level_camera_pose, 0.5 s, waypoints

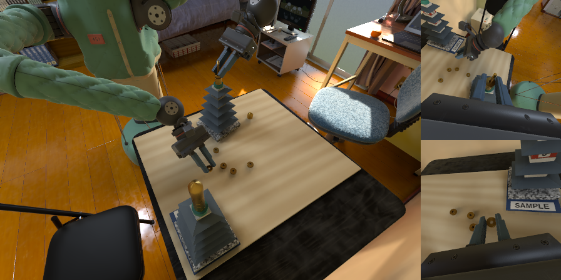R -24 510 314, 53 67 -52, -70 0 -72, 21. L 16 321 548, -61 67 -43, -59 -1 81, 20. Camera 1319, -3 77 64, 100 4 0
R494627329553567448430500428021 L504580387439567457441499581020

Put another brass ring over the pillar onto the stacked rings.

R491610346553567448430500428015 L503581387440567457442500581037
